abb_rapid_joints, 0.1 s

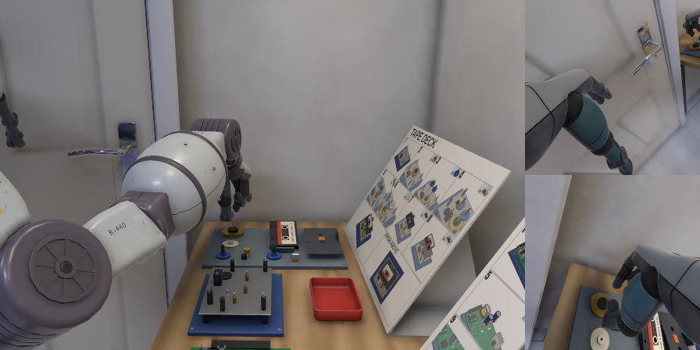R joints 19 35 3 95 34 -62 2, 683 -479 855, 9 0 -100, 100 -1 9, 12, tips 24 35 133, 26 81 135, 9 54 93. L joints 15 -13 -39 140 -33 -115 14, 412 -63 1054, 0 0 -100, -100 0 0, 119, tips 21 13 152, 30 -130 154, 6 -130 154. Torso joints 552. Camera -201 -844 1215, 92 30 -26, 31 -95 -1
T_ROB_R: MoveAbsJ [19.2,35.0,2.5,95.3,34.4,-62.0,1.8], vmax, fine, tool0;
T_ROB_R: g_MoveTo 12.1;
T_ROB_R: Set_thumb [24.1,35.3,133.1];
T_ROB_R: Set_index [25.9,81.5,135.1];
T_ROB_R: Set_middle [8.9,54.1,92.9];
T_ROB_L: MoveAbsJ [14.8,-13.4,-39.3,139.7,-33.3,-115.4,14.2], vmax, fine, tool0;
T_ROB_L: g_MoveTo 119.0;
T_ROB_L: Set_thumb [21.4,13.5,151.9];
T_ROB_L: Set_index [29.9,-129.6,153.6];
T_ROB_L: Set_middle [5.8,-130.1,154.5];
Set_torso [552.4];

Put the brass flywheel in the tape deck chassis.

T_ROB_R: MoveAbsJ [19.1,35.0,2.4,95.0,34.6,-61.5,1.4], vmax, fine, tool0;
T_ROB_R: g_MoveTo 11.0;
T_ROB_R: Set_thumb [24.0,36.9,133.1];
T_ROB_R: Set_index [25.9,80.0,135.0];
